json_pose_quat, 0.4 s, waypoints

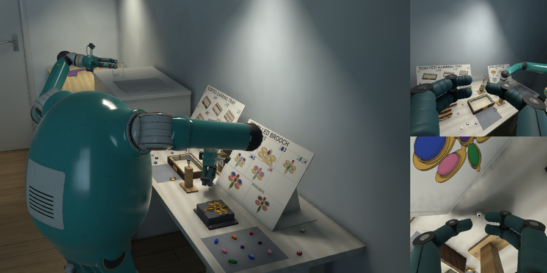R 454 -128 27, 1 0 -100, -95 -32 -1, 19, tips 0 -18 130, 12 17 131, -12 17 131. L 471 410 436, 47 -88 -8, -88 -47 11, 21, tips 0 20 129, 12 -18 130, -12 -18 130. Base. Camera -928 -1116 846, 76 56 -34, 60 -80 2
{"right": {"position": [0.454, -0.128, 0.027], "rotation": [0.003, -0.811, 0.585, -0.004], "gripper": 0.019, "thumb": [0.000, -0.018, 0.130], "index": [0.012, 0.017, 0.131], "middle": [-0.012, 0.017, 0.131]}, "left": {"position": [0.471, 0.410, 0.436], "rotation": [0.382, 0.648, -0.344, 0.562], "gripper": 0.021, "thumb": [0.000, 0.020, 0.129], "index": [0.012, -0.018, 0.130], "middle": [-0.012, -0.018, 0.130]}, "base": [0.000, 0.000, 0.000]}

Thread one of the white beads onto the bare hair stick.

{"right": {"position": [0.454, -0.127, -0.001], "rotation": [0.004, -0.811, 0.586, -0.004], "middle": [-0.012, 0.017, 0.130]}, "left": {"index": [0.012, -0.018, 0.131], "middle": [-0.012, -0.018, 0.131]}}
